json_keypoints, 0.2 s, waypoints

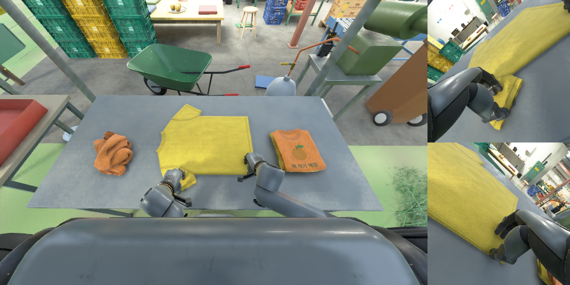R 374 -164 17, 1 0 -100, 100 -1 1, 35, tips 17 22 124, 26 73 124, 6 72 124, -15 73 121. L 296 148 18, 0 0 -100, -100 1 0, 40, tips 17 -18 124, 26 -75 125, 6 -75 124, -15 -75 121. Base. Head 0 58. Camera 118 0 649, 53 0 -85, 0 -100 0
{"right": {"points": [372.4, -163.4, 137.5, 346.3, -163.7, 17.2, 400.8, -164.2, 17.7], "thumb": [17.0, 21.5, 123.7], "index": [25.9, 72.7, 124.5], "middle": [5.6, 72.4, 124.4], "ring": [-14.9, 72.7, 121.2]}, "left": {"points": [296.0, 147.9, 137.6, 266.1, 148.2, 17.6, 326.3, 147.8, 17.7], "thumb": [16.8, -18.2, 123.7], "index": [26.1, -74.8, 124.7], "middle": [5.6, -75.0, 124.1], "ring": [-15.1, -75.4, 121.2]}, "base": [0.0, 0.0, 0.000], "head": [-0.001, 1.013]}

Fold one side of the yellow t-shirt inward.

{"right": {"points": [375.2, -163.3, 136.4, 354.1, -163.8, 16.2, 398.3, -164.2, 16.6], "thumb": [17.0, 27.5, 123.7], "index": [25.9, 68.8, 124.5], "middle": [5.6, 67.5, 124.4], "ring": [-14.9, 67.7, 121.2]}, "left": {"points": [298.6, 147.8, 136.6, 273.5, 148.1, 16.5, 324.2, 147.8, 16.6], "thumb": [16.8, -23.2, 123.7], "index": [26.1, -69.9, 124.7], "middle": [5.6, -71.0, 125.1], "ring": [-15.1, -70.5, 121.2]}, "head": [-0.004, 1.013]}
